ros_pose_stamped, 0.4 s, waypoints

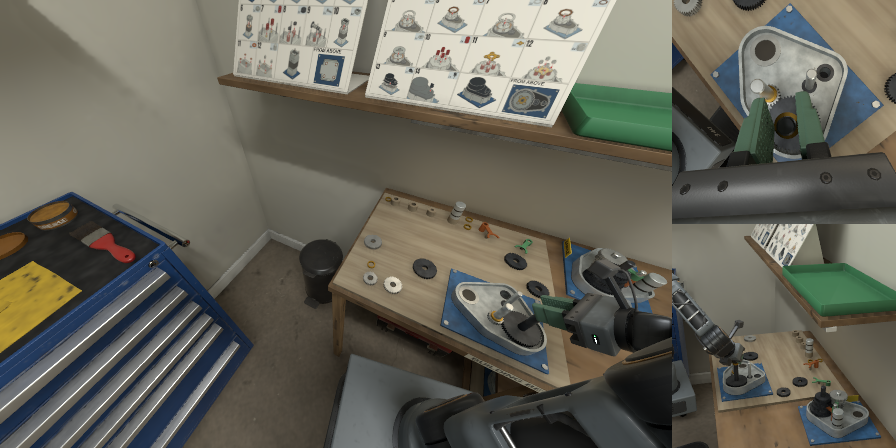R 327 -179 948, 48 51 -71, 73 -68 1, 24. Base. Camera 17 189 1408, 67 19 -72, 28 -96 0
pose: {position: {x: 0.3271, y: -0.1794, z: 0.9482}, orientation: {x: -0.847, y: -0.370, z: -0.350, w: 0.150}}
gripper: {position: 0.0235}
base: {forward: 0.0000, left: 0.0000, turn_left: 0.000}

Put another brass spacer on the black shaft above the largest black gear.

pose: {position: {x: 0.3274, y: -0.1802, z: 0.8857}, orientation: {x: -0.848, y: -0.367, z: -0.351, w: 0.150}}
gripper: {position: 0.0012}
